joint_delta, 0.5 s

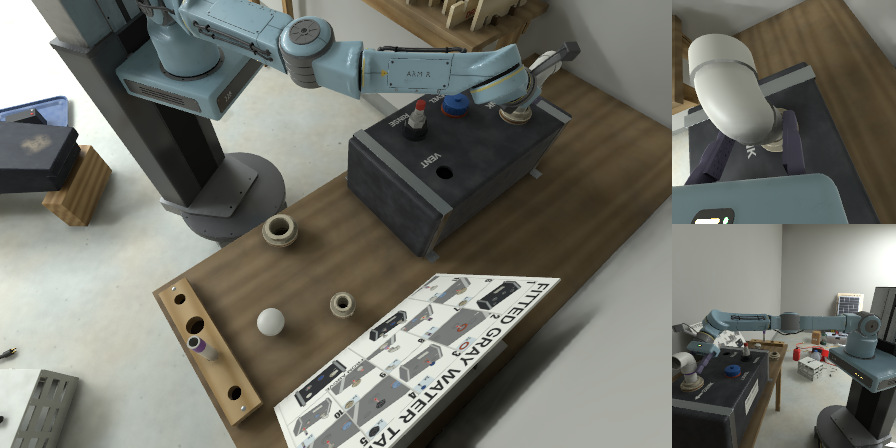R joints 19 91 104 30 136 -66 -31, 879 50 236, 51 64 -57, 77 -64 -3, 54. Torso joints 525. Camera 732 -648 729, -20 47 -86, 93 37 -1

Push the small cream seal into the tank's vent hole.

R492489506477508485494500
